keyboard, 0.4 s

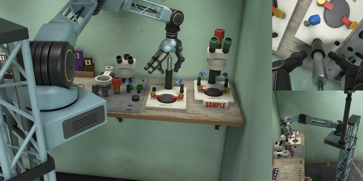R 175 593 1525, -3 100 -1, -93 -3 -36, 58, tips 0 -41 175, 30 125 157, 0 40 178, -30 122 160. Base. Camera 717, 0 43 90, 100 1 0

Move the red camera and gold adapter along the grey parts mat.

> d1 r90 s1 ring 0 1 -1
